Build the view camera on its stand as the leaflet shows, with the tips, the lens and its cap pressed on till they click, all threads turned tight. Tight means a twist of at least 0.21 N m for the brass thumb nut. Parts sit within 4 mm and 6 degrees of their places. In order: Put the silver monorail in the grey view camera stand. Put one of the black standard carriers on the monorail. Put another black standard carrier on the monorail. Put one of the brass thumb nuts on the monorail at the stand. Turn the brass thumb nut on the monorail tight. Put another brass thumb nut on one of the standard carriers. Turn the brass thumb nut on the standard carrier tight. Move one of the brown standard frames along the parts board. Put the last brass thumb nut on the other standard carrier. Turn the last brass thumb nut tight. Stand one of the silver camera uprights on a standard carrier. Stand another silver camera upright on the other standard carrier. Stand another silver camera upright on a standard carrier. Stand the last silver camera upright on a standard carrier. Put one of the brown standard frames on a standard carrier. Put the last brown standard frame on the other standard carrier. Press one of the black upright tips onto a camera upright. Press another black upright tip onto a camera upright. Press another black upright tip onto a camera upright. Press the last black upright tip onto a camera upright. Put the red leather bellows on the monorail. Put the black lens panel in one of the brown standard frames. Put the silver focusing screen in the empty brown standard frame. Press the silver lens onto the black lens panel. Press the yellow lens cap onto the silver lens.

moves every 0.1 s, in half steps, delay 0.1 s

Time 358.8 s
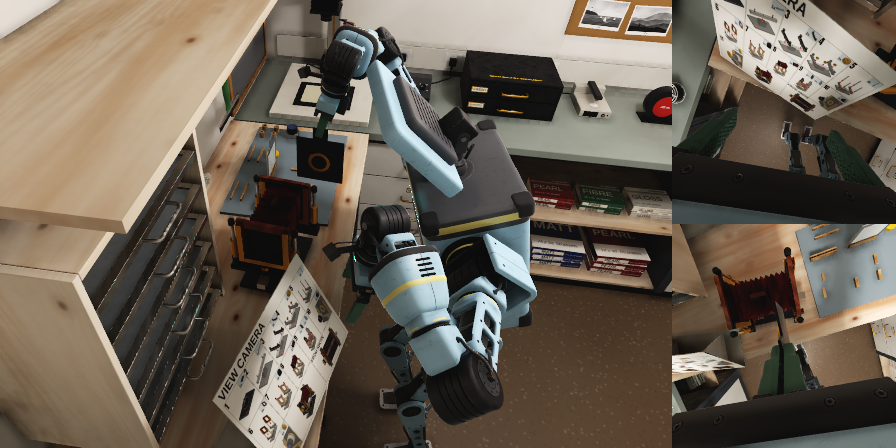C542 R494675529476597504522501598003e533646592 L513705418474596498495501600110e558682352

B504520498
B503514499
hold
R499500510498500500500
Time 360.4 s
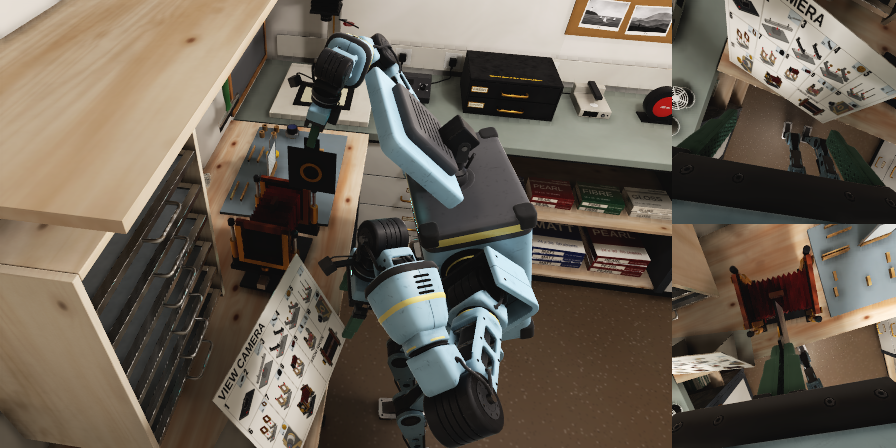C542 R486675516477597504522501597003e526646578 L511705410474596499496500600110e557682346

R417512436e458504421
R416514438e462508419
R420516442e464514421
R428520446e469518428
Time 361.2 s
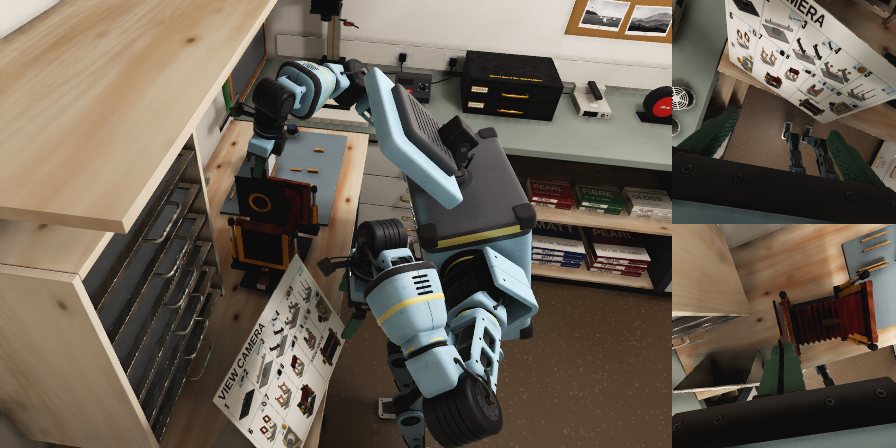C542 R457683494477597504522501597003e513652552 L511705410474596499496500600110e557682346

R500500500
hold
R500502500
R500512502
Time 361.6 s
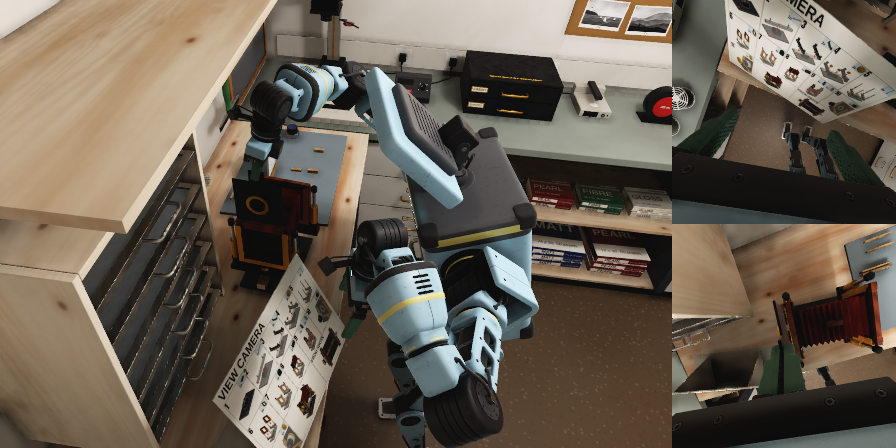C542 R457684494477597504522501597003e513652552 L511705410474596499496500600110e557682346

R500524502
R500528502
R500524502
R502516504
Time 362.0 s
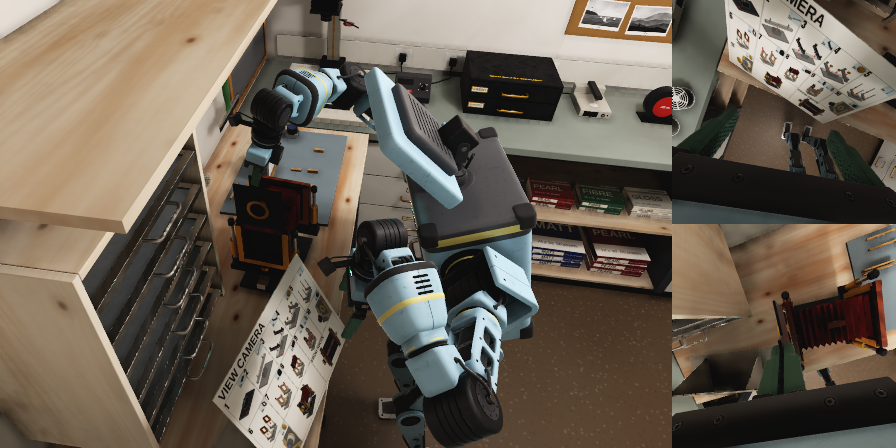C542 R456689494477597504522501597003e511653554 L511705410474596499496500600110e557682346

R503512508
R502512506
R500514502
R500510500
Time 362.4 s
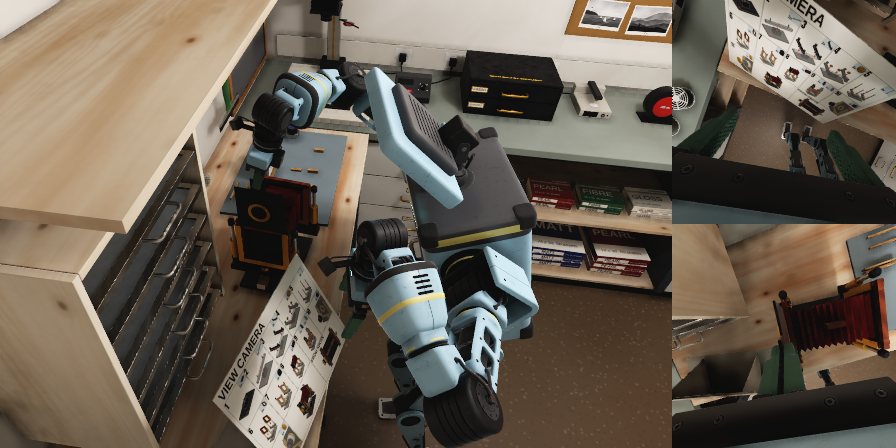C542 R457692496477597504522501597003e511654556 L511705410474596499496500600110e557682346

hold
hold
hold
R500514500
R500530500
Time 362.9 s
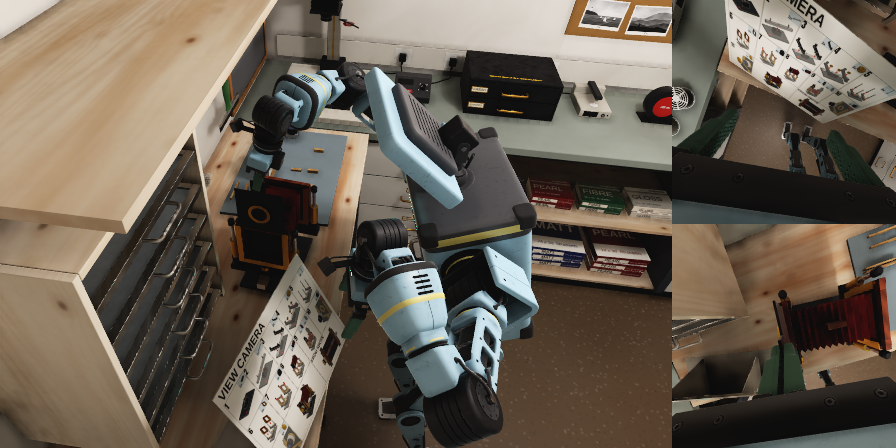C542 R457693496477597504522501597003e511655556 L511705410474596499496500600110e557682346

R500546500e495510512
R500552500e495510512
R500558500
R500564500
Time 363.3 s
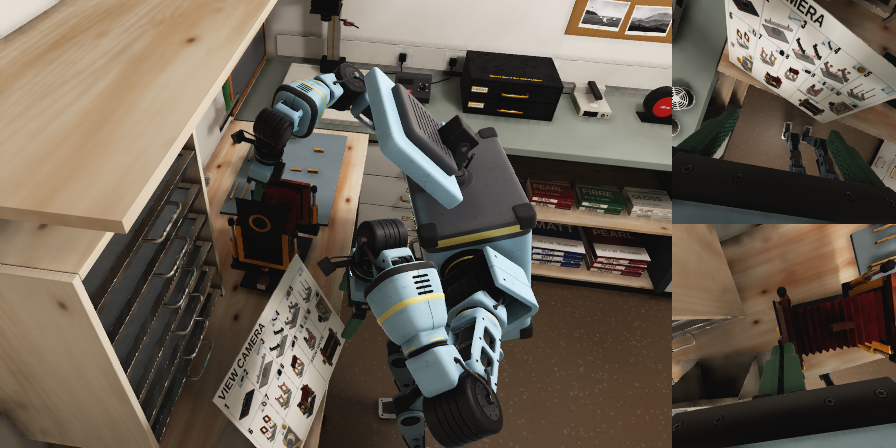C542 R457703495476597504523501597003e509658559 L511705410474596499496500600110e557682346

R500564500
R500562500
R500554500
R500546500e494514506
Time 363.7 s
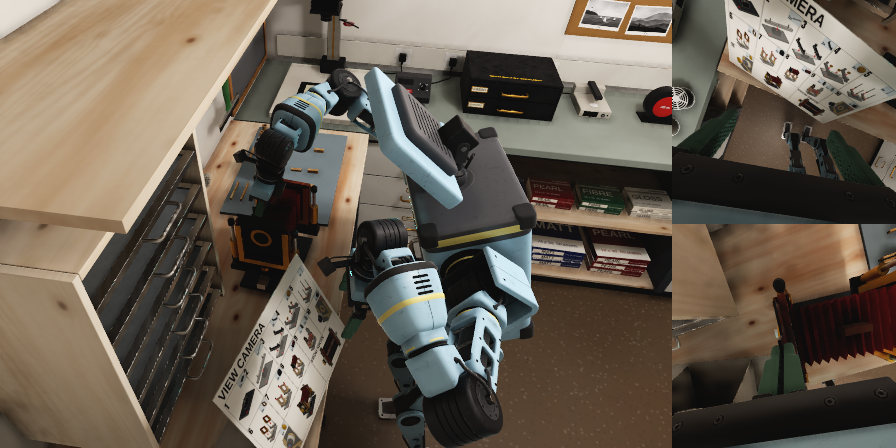C542 R456717495476597505523501597003e505663561 L511705410474596499496500600110e557682346

R500536500e496508502
R500524500
R502510498
hold
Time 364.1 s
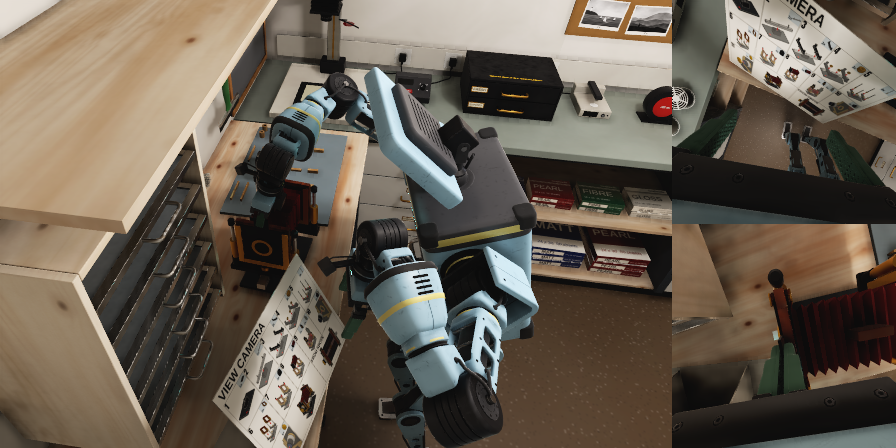C542 R456724495476597504523501597003e505665561 L511705410474596499496500600110e557682346

R502504500500498500500
R500504500
hold
R500504500500500500527
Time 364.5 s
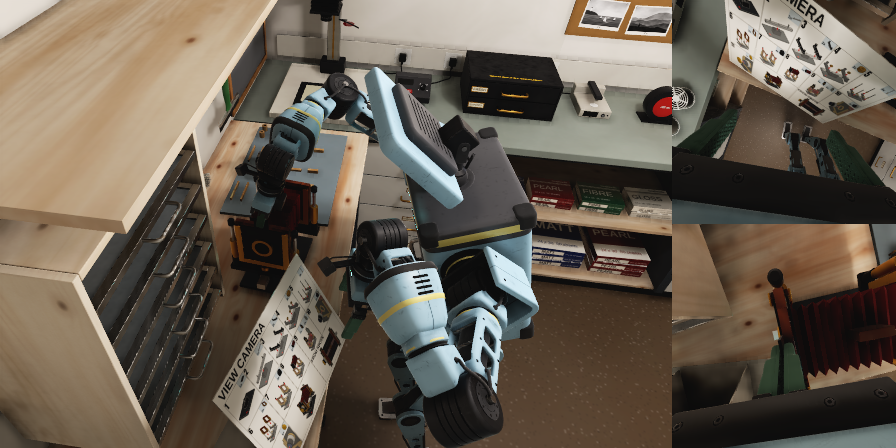C542 R456724495476597504522501597003e505665561 L511705410474596499496500600110e557682346

hold
hold
hold
R502496500
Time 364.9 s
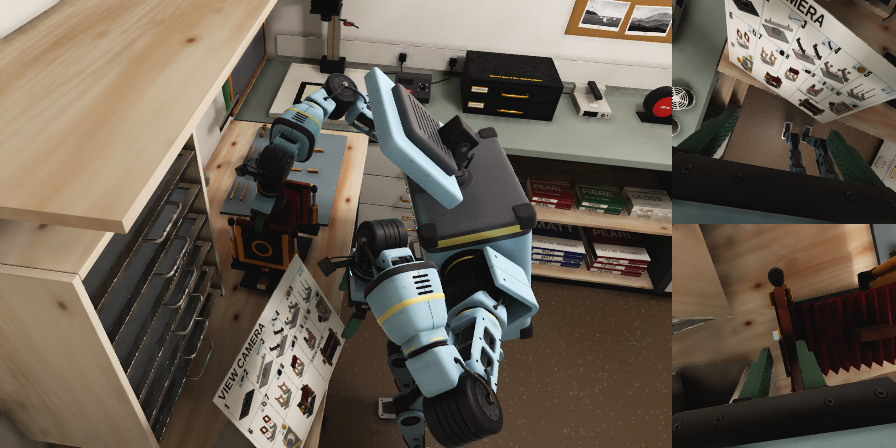C542 R456725495476597504522501597030e505665561 L511705410474596499496500600110e557682346

R500480500
R500462500
R500446504500502500500
R499442516498506500500
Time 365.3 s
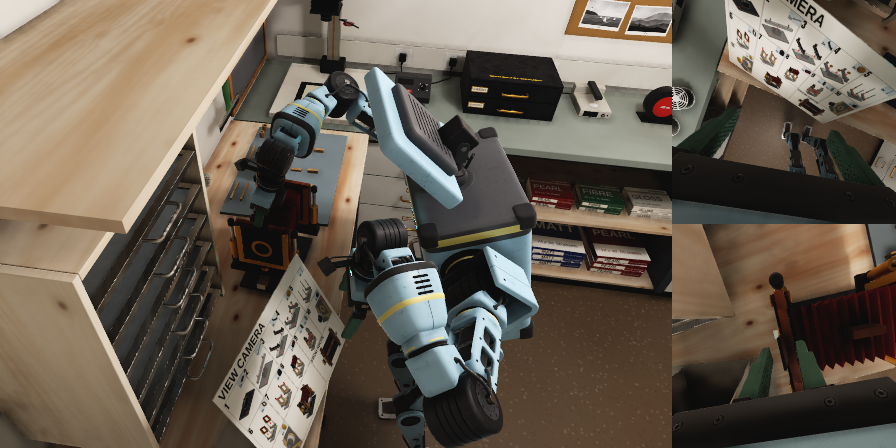C542 R457719495476597504522501597030e505664561 L511705410474596499496500600110e557682346

R496458550496518498500e519482536
R494478586492530497500e523490564
R495490600490534497500e524500578
R495498600492534495500e525504572
